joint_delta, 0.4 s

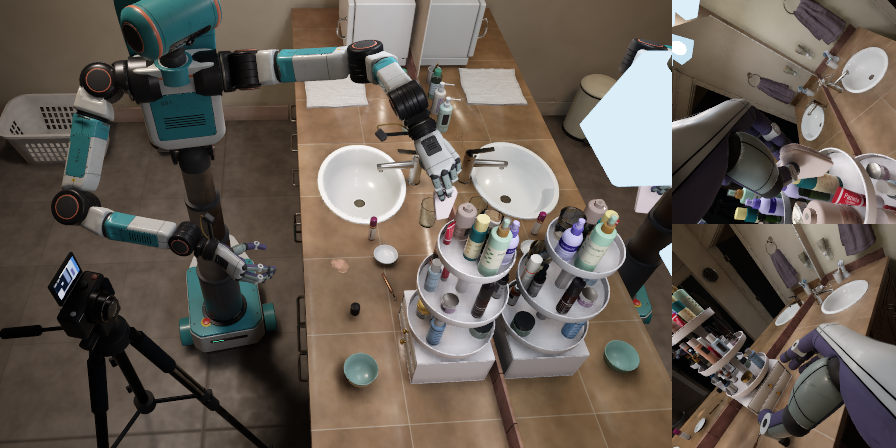R joints 45 25 -72 97 -143 17 -85, 483 166 383, -17 94 -29, 99 16 -5, 63, tips 15 8 122, 21 87 123, 4 87 123, -12 87 119, -27 88 105. L joints 124 68 -107 73 73 -59 3, 602 568 689, 21 38 -90, -97 -1 -23, 9, tips 15 -35 122, 24 -60 122, 6 -59 123, -8 -28 64, -17 -31 56. Torso joints 652. Camera 1401 96 1602, -63 18 -76, 23 97 4

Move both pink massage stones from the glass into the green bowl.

R499500500500499500500501t500499500i500500500m500500500r500500500l500500500 L435550469660325606777491t501483493i499506498m499508496r500500499l500500501
